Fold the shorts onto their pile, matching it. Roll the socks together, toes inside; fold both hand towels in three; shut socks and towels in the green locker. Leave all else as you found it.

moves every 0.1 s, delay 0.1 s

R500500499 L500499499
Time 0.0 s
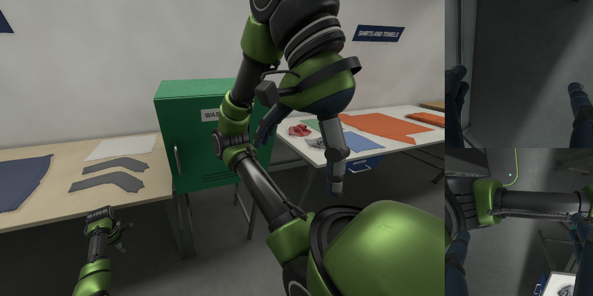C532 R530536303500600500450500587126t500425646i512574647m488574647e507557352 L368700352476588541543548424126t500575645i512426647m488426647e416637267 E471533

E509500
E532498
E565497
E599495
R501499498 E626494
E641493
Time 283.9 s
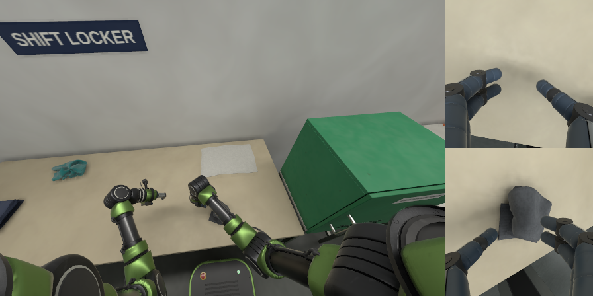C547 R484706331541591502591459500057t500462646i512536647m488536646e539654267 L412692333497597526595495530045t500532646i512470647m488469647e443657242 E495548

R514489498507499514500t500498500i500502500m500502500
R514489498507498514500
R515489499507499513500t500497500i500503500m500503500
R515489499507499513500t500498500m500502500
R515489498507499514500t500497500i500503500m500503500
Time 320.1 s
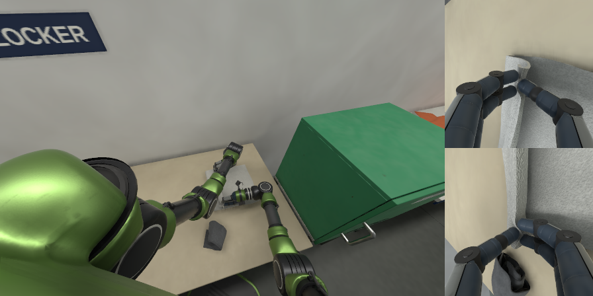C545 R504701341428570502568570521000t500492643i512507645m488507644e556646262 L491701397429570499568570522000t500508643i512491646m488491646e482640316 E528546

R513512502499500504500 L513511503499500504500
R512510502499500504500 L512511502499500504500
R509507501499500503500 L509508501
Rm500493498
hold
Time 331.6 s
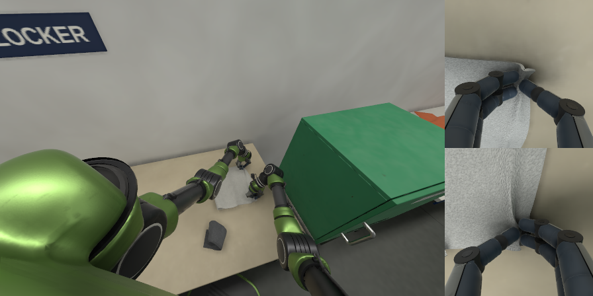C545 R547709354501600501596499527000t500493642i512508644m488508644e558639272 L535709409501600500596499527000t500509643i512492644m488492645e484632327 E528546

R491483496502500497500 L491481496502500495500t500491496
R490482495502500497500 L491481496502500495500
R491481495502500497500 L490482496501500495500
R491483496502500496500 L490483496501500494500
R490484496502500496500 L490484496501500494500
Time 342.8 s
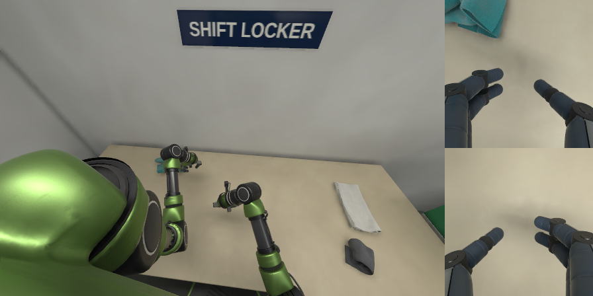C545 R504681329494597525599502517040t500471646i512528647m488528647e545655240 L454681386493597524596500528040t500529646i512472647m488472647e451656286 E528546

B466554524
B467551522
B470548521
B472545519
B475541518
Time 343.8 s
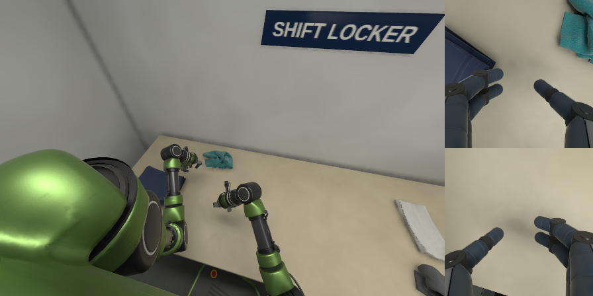C545 R505681329494597525599502517040t500471646i512528647m488528647e548655240 L454681386493597525596500528040t500529646i512472647m488472647e454656287 E528546

B493512505
B496508503
hold
hold
hold
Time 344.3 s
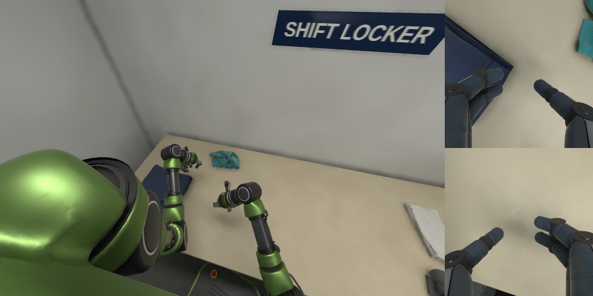C545 R505681329494597525599502517040t500471646i512528647m488528647e550655240 L454681386493597524596500528040t500529646i512472647m488472647e455656287 E528546

E495498
E478493
E456487
E445483
E454486
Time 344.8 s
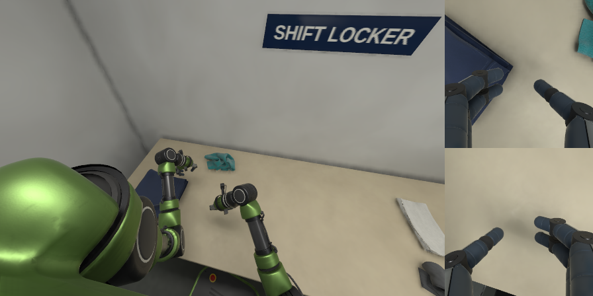C544 R494681329491597524596502526040t500471646i512528647m488528647e548655244 L438681380491597524593500537040t500529646i512472647m488472647e449656282 E522544

hold
hold
hold
hold
hold
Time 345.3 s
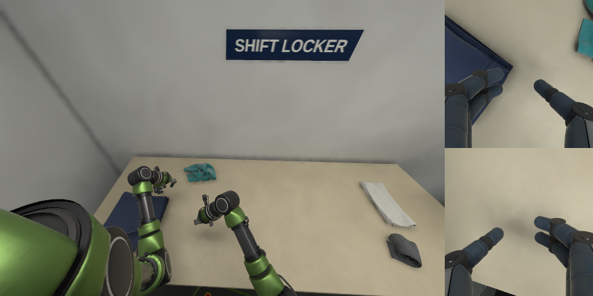C541 R482682326488597523592502539040t500471646i512528647m488528647e546656249 L420682370488597522587500549040t500529646i512472647m488472647e443657274 E515542

hold
L507502510500501499500i500501500m500501500
L514505521500503499500t500499500
L519507531500504498500i500502500m500502500
L521508533499504498500i500501500
L521508534500504497500t500496499i500503499m500504499
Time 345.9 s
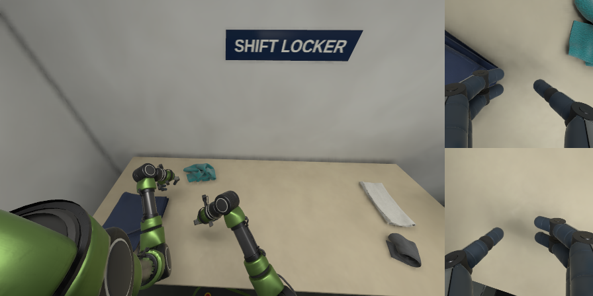C541 R482682326488597523592502539040t500471646i512528647m488528647e546656249 L425684379490597522589499546037t500528646i512473647m488473647e442655280 E515542

L522508533500504497500t500499500i500501500m500501500
L521508533500504498500t500496499i500504499m500503499
L521508533500504498500t500499500i500502500m500501500
L521508533500504498500t500497499i500502499m500503499
L521508533500504497500t500499500i500501500m500501500
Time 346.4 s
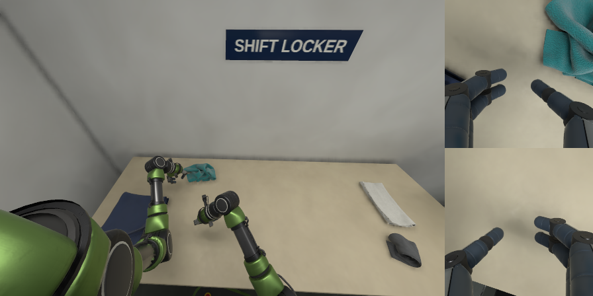C541 R482682326488597523592502539040t500471646i512528647m488528647e546656249 L433688393495598521591496541031t500524645i512476646m488476646e442651292 E515542

L521508533500504497500t500497500i500502500m500502500
L521508533500504497500t500499501i500501501
L521508533500504498500t500497500i500502500m500502500
L520507531500504498500t500501500i500501500m500500501
L514504522t500501500
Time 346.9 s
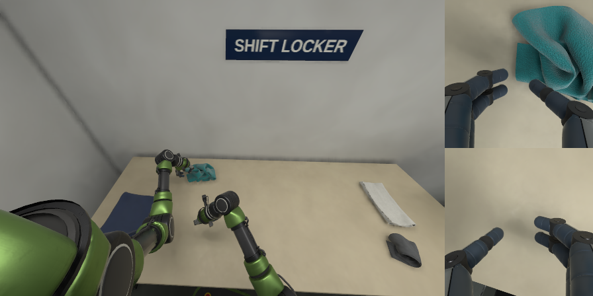C541 R482682326488597523592502539040t500471646i512528647m488528647e546656249 L442692407499598521593493535026t500522645i512478646m488478646e442645304 E515542

L508502511
hold
hold
hold
hold
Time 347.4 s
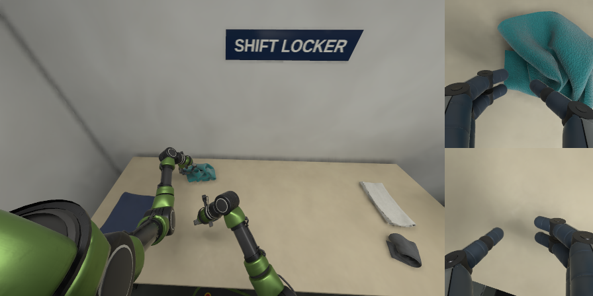C541 R482682326488597523592502539040t500471646i512528647m488528647e546656249 L444693410500598521594492534028t500523645i512478646m488477647e442643307 E515542

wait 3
L500498499
hold
hold
L500505500498507501500m500501499
L501512501497513502500
L501517503496518503500
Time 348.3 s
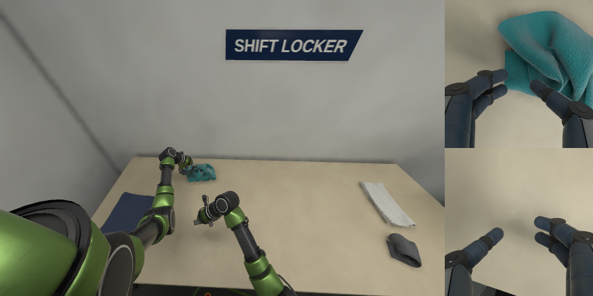C541 R482682326488597523592502539040t500471646i512528647m488528647e546656249 L443695411501598519596494529027t500523645i512478646m488478646e441642310 E515542

L501519502495519504500
L501518502495520504500t500496499i500502499m500503499
L501517501495519503500t500501500i500499500m500499500
L501516501497514502500t500497499i500502500m500502500
L501515500t500501501i500500501m500499501
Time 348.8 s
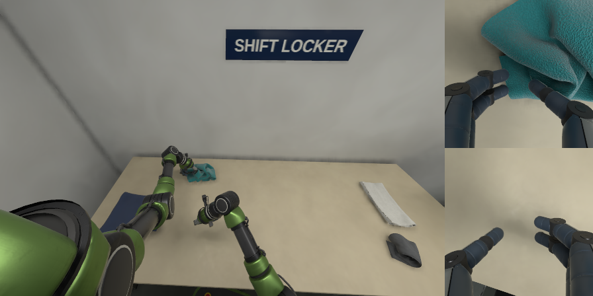C541 R482682326488597523592502539040t500471646i512528647m488528647e546656249 L443703412501599513600499503025t500522645i512479646m488479646e440633320 E515542

L501514499
L501512498
L501508498
L501504498
hold
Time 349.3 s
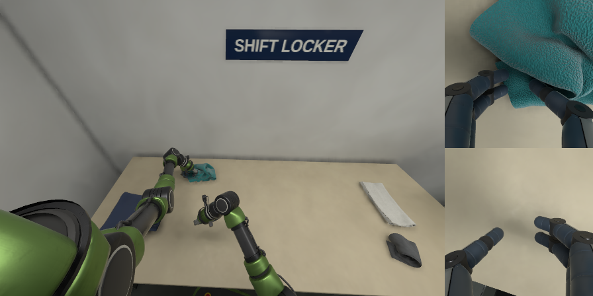C541 R482682326488597523592502539040t500471646i512528647m488528647e546656249 L443708412500599512600499500026t500522646i512479647m488479647e440631322 E515542

hold
hold
Lt500501500
L501501499
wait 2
Lt500501500
L500501499
hold
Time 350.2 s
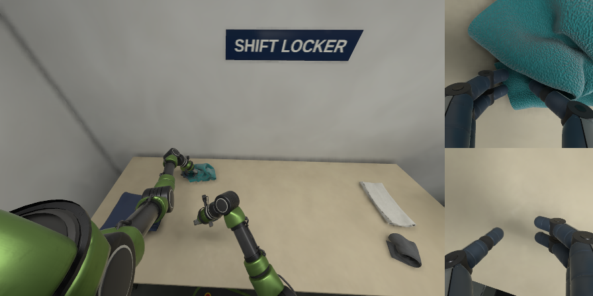C541 R482682326488597523592502539040t500471646i512528647m488528647e546656249 L444708412501599512600499501026t500522645i512479647m488479647e440630323 E515542

hold
hold
hold
L501501499
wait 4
Lt500501501
L500501498
hold
hold
hold
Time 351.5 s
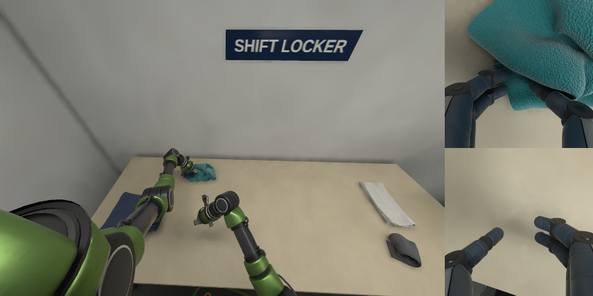C541 R482682326488597523592502539040t500471646i512528647m488528647e546656249 L443709412501599513600499500026t500522645i512479647m488479647e439630323 E515542

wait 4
L501502499t500497499i500503499m500502499
Lt500492497i500507498m500507498
L501501499t500487496i500510497m500510497
Lt500488496i500510497m500510497
L500499499t500487495i500511496m500511496
L500499498t500492497i500508498m500508498
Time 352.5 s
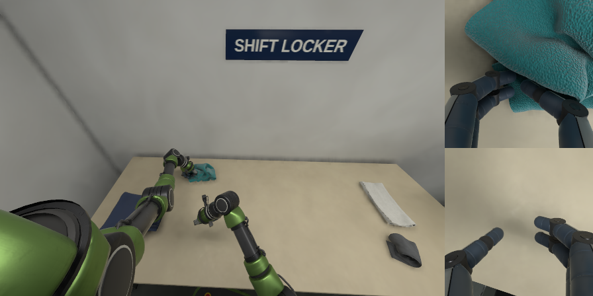C541 R482682326488597523592502539040t500471646i512528647m488528647e546656249 L444710412501599512600499501000t500507640i512491643m488491643e440630323 E515542

L500500498t500498500i500503500m500503500
Lt500503503i500498502m500498502
L501500499t500505503i500497502m500497502
L501500499t500505503i500497502m500497502
L501501499t500504503i500497502m500497502
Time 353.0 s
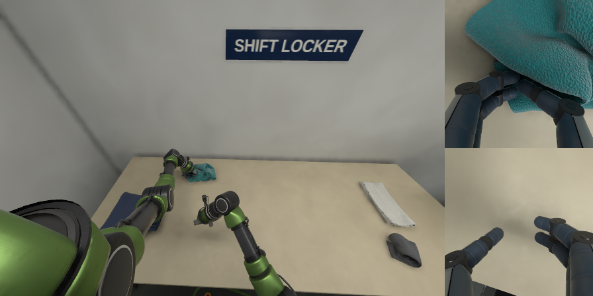C541 R482682326488597523592502539040t500471646i512528647m488528647e546656249 L443710412500599512600500501000t500508642i512492644m488492644e440629323 E515542

Lt500504503m500497502
Li500498501
L501501499
hold
hold
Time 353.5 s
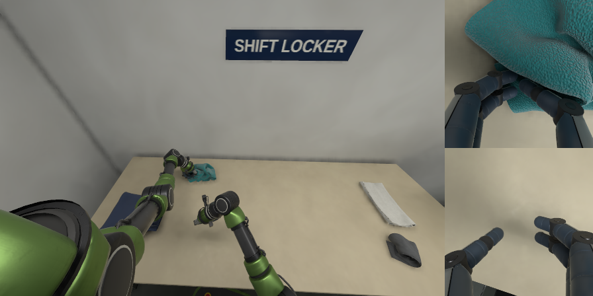C541 R482682326488597523592502539040t500471646i512528647m488528647e546656249 L443710413500599513600500501001t500509644i512489646m488492645e439629324 E515542

hold
L501502498
Lt500504502m500497502
Lt500505502i500498501m500496502
Lt500506502i500497501m500494502
Li500496501
Lt500508502m500493502
L501501498t500509502m500492502
Lt500510502i500497500m500491502
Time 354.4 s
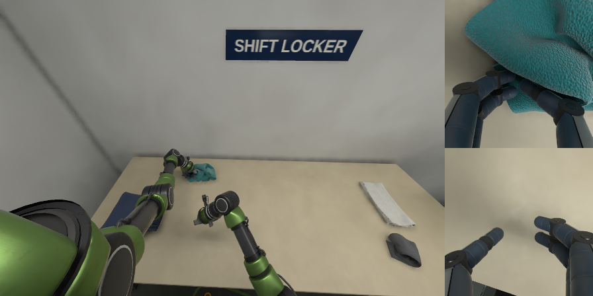C541 R482682326488597523592502539040t500471646i512528647m488528647e546656249 L443710413500599513600500501005t500510644i512487647m488490645e439628324 E515542

Lt500509503m500492502
L501502497t500501501i500502499m500499501
Lt500494498i500507498m500505499
Lt500487495i500513496m500511497
Lt500485493i500513495m500513495
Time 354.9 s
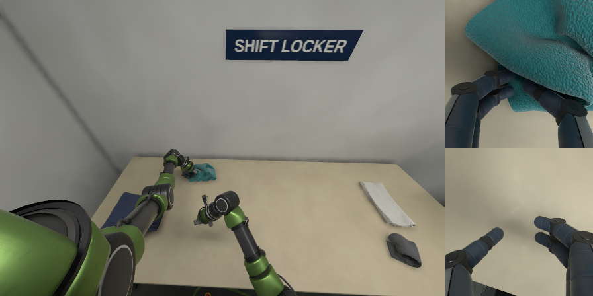C541 R482682326488597523592502539040t500471646i512528647m488528647e546656249 L443710413500599513600499501004t500510643i512489645m488489645e439629324 E515542

Lt500487493i500511495m500511495
Lt500491496i500507497m500508497
L501500498t500495498i500505498m500505498
L501501498t500496499i500504499m500504499
Lt500497499m500503499
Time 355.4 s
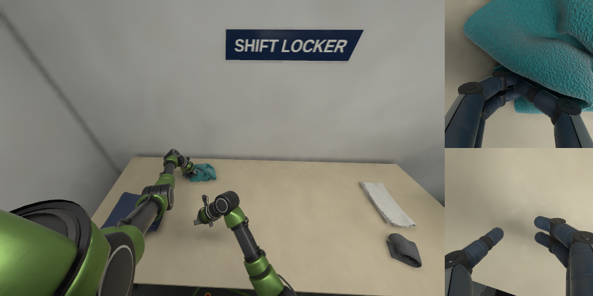C541 R482682326488597523592502539040t500471646i512528647m488528647e546656249 L443711412500599512600500501000t500503640i512496643m488496643e439629324 E515542

Lt500498500i500503500m500503500
Lt500499500i500502500m500502500
Lt500499501m500501501
Lt500493497i500506497m500505498
L501502498t500489494i500510495m500509496
Lt500488494i500511495m500510496
L501501498
Lt500490495
hold
Lt500490494
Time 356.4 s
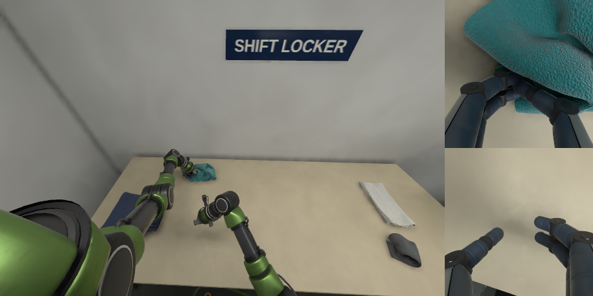C541 R482682326488597523592502539040t500471646i512528647m488528647e546656249 L443711413500599512600500501000t500501641i512497644m488497643e439628324 E515542

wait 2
L501496497500499500500
L501493494500498500500
L501489492501497500500m500510496
L501487491501497499500
L501485491501497499500
L501484491501497499500
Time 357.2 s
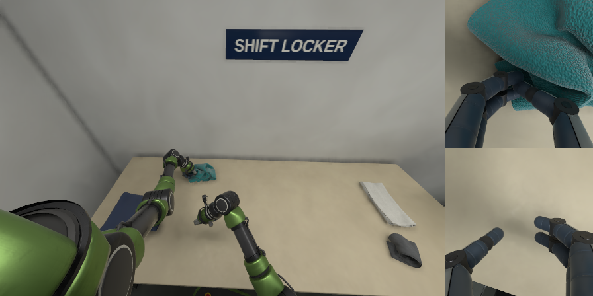C541 R482682326488597523592502539040t500471646i512528647m488528647e546656249 L443708410500599513600499504000t500501641i512497644m488497644e440634318 E515542

L502484491502497500500i500510495
L502484490503497500500
L502488493503497500500
hold
hold
